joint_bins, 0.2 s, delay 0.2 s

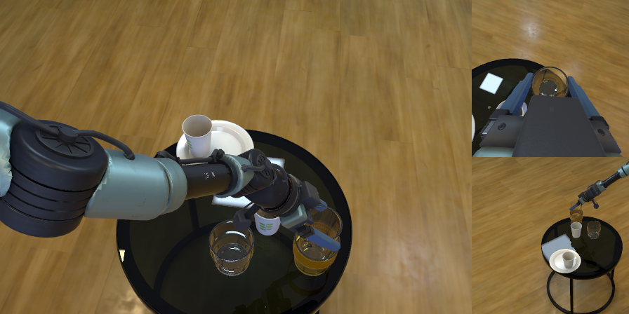R joints 58 69 -126 60 34 -28 81, 587 -275 628, 55 -28 -79, -46 -89 0, 71. Torso joints 521. Camera 228 -499 1336, 36 50 -79, 81 -59 -1

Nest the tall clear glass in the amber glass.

125 122 129 119 126 132 127 212 128
